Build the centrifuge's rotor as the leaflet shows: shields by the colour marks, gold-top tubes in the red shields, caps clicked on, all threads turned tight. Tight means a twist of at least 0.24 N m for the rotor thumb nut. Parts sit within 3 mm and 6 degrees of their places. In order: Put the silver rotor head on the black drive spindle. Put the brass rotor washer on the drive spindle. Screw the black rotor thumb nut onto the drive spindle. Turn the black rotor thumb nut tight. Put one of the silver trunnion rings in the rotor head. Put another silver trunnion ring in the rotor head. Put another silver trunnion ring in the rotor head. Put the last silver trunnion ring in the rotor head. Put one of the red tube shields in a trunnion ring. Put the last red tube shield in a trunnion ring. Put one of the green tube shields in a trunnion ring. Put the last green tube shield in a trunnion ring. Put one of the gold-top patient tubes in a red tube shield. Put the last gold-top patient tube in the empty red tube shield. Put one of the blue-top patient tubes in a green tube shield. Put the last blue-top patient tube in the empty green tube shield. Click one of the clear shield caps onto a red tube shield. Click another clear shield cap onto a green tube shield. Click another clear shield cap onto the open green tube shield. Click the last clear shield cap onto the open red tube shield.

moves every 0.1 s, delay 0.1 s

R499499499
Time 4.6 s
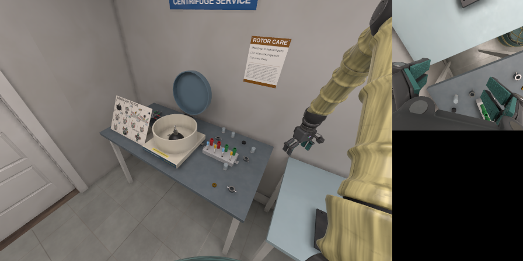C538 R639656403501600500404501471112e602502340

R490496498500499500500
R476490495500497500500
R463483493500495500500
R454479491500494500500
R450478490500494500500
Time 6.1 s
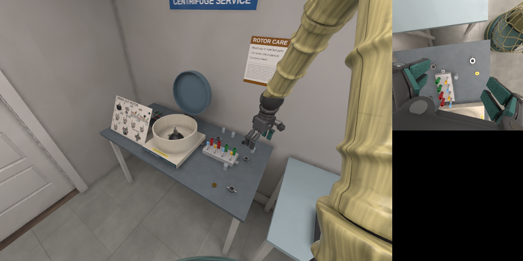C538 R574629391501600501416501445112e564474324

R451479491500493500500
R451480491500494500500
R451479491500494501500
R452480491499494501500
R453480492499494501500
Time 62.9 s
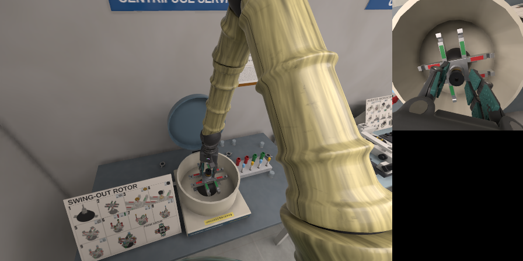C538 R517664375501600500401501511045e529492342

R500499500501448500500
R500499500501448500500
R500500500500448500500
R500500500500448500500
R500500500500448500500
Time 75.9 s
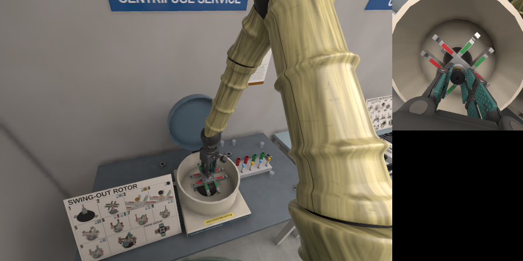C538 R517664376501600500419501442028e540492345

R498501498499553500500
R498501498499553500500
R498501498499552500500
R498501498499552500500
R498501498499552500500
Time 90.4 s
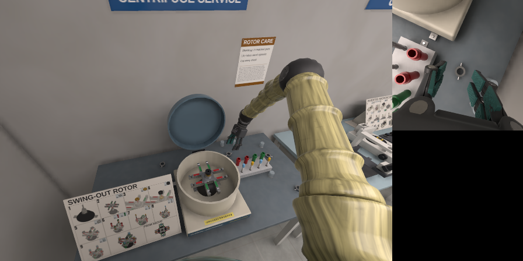C538 R564689446476596486457502590058e581546371

R493521499501499500500
R495515498
R497507498
hold
R499499500
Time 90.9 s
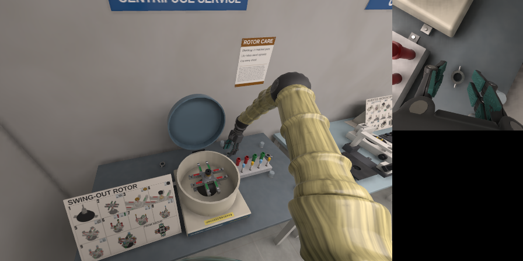C538 R561700446476596486453501588058e579555373

hold
hold
hold
hold
R498507500
R495514500500499500500
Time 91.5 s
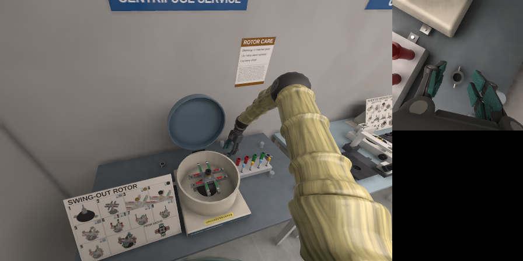C538 R560700446476596486453501588058e579555373

R495517500
R496514500
R498508499
hold
R500499499
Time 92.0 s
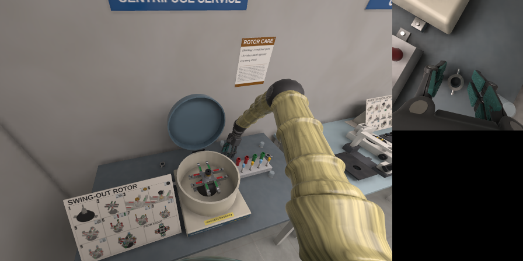C538 R559707446476596486452501588058e577561374

R500499499500500500464
hold
hold
hold
hold
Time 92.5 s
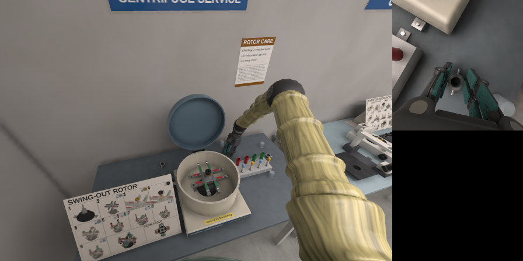C538 R559707447476596486452501588035e577561375

hold
hold
hold
R501485496
R502469491
R501457482500501500500
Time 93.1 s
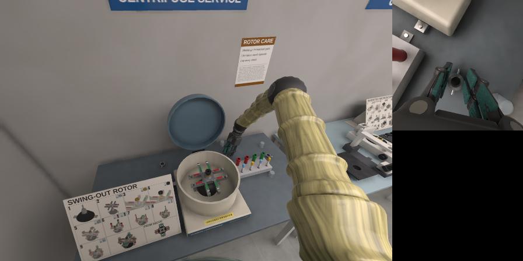C538 R559703445476596486452500588035e578559374

R498454473500502500500
R496453469499504500500
R495453468499504500500e507447480
R493455468499504500500e505450478
R492456467499504500500e502451477
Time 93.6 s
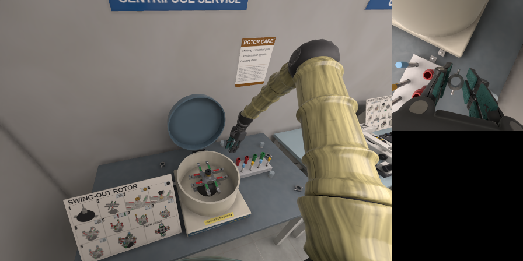C538 R558679431475596489457499590035e582531365

R488457465499504499500e498453476
R484459465499504499500
R478464465499504500500
R471468465498504500500
R463478468499505500500
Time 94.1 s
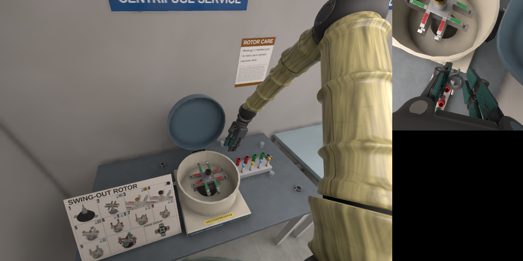C538 R550658413474596491465500594035e582506352

R456489471499505500500
R451499475499504500500
R450507480499504500500
R450514483
R452517485
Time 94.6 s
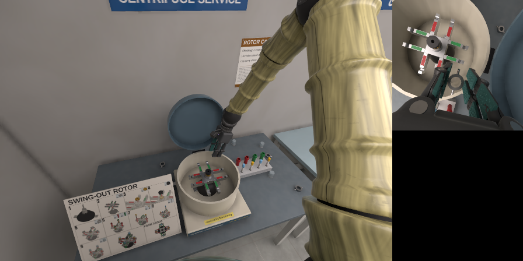C538 R525656399474596492473501596035e566496348

R460517488
R470515491
R484512495
R495510498
R500509501
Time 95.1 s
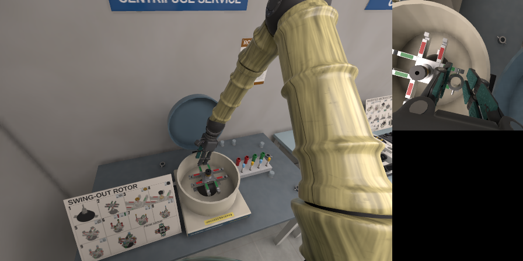C538 R509664394474596491473501596035e553501353

R500508501
R500505500
hold
R500499499
Re505500500
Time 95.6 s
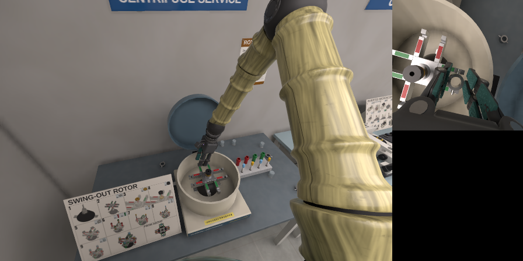C538 R509667395473596491473501596035e553504355

hold
hold
hold
hold
R500502501
